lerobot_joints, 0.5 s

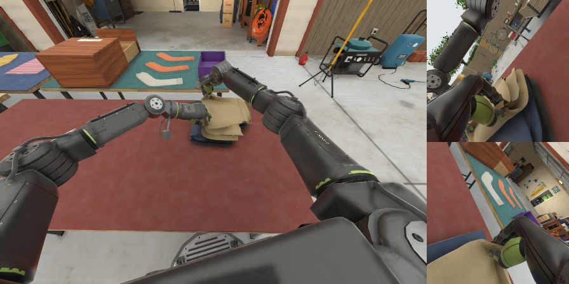R joints 80 14 -71 39 61 -45 3, 764 -145 888, 22 -6 -97, 91 36 19, 3, tips 17 30 124, 21 49 125, 4 48 126, -13 47 122, -28 49 109. L joints 77 19 -85 74 123 -36 -74, 554 -98 886, 29 -42 -86, 17 91 -39, 4, tips 14 -30 124, 22 -49 125, 5 -49 127, -13 -48 122, -28 -49 109. Torso joints 344. Base. Head -14 50. Camera 99 -19 1308, 62 -15 -77, -24 -97 0
{"right_j1.pos": 80.1, "right_j2.pos": 14.3, "right_j3.pos": -70.6, "right_j4.pos": 38.7, "right_j5.pos": 61.3, "right_j6.pos": -45.2, "right_j7.pos": 2.6, "right_grip.pos": 4, "right_thumb_x.pos": 16.7, "right_thumb_y.pos": 30.4, "right_thumb_z.pos": 124.0, "right_index_x.pos": 21.2, "right_index_y.pos": 49.3, "right_index_z.pos": 125.3, "right_middle_x.pos": 3.9, "right_middle_y.pos": 48.3, "right_middle_z.pos": 126.3, "right_ring_x.pos": -12.8, "right_ring_y.pos": 46.6, "right_ring_z.pos": 122.1, "right_little_x.pos": -28.0, "right_little_y.pos": 49.1, "right_little_z.pos": 109.2, "left_j1.pos": 77.3, "left_j2.pos": 19.1, "left_j3.pos": -84.7, "left_j4.pos": 73.6, "left_j5.pos": 122.5, "left_j6.pos": -36.0, "left_j7.pos": -73.9, "left_grip.pos": 5, "left_thumb_x.pos": 14.1, "left_thumb_y.pos": -29.7, "left_thumb_z.pos": 124.1, "left_index_x.pos": 21.8, "left_index_y.pos": -49.2, "left_index_z.pos": 125.3, "left_middle_x.pos": 5.2, "left_middle_y.pos": -49.1, "left_middle_z.pos": 126.7, "left_ring_x.pos": -12.7, "left_ring_y.pos": -48.4, "left_ring_z.pos": 122.1, "left_little_x.pos": -27.9, "left_little_y.pos": -49.0, "left_little_z.pos": 109.2, "t1.pos": 344.1, "forward.pos": 0.0, "left.pos": 0.0, "turn_left.pos": 0.0, "pan.pos": -14.0, "tilt.pos": 50.0}

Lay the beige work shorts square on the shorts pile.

{"right_j1.pos": 79.1, "right_j2.pos": 10.2, "right_j3.pos": -70.5, "right_j4.pos": 33.2, "right_j5.pos": 60.8, "right_j6.pos": -42.4, "right_j7.pos": 1.4, "right_grip.pos": 0, "right_thumb_x.pos": 20.5, "right_thumb_y.pos": 72.9, "right_thumb_z.pos": 101.8, "right_index_x.pos": 17.9, "right_index_y.pos": 23.3, "right_index_z.pos": 111.0, "right_middle_x.pos": 5.2, "right_middle_y.pos": 34.9, "right_middle_z.pos": 117.9, "right_ring_x.pos": -12.7, "right_ring_y.pos": 46.4, "right_ring_z.pos": 122.0, "right_little_x.pos": -27.8, "right_little_y.pos": 49.7, "right_little_z.pos": 109.2, "left_j1.pos": 74.6, "left_j2.pos": 20.7, "left_j3.pos": -83.1, "left_j4.pos": 72.9, "left_j5.pos": 122.9, "left_j6.pos": -37.3, "left_j7.pos": -77.5, "left_grip.pos": 0, "left_thumb_x.pos": 16.6, "left_thumb_y.pos": -51.3, "left_thumb_z.pos": 117.0, "left_index_x.pos": 19.7, "left_index_y.pos": -35.7, "left_index_z.pos": 119.1, "left_middle_x.pos": 4.9, "left_middle_y.pos": -41.0, "left_middle_z.pos": 122.0, "left_ring_x.pos": -12.4, "left_ring_y.pos": -48.0, "left_ring_z.pos": 122.0, "left_little_x.pos": -27.9, "left_little_y.pos": -48.9, "left_little_z.pos": 109.2, "t1.pos": 344.2, "forward.pos": 0.0, "left.pos": -0.1, "turn_left.pos": 0.0, "pan.pos": -14.0, "tilt.pos": 50.0}
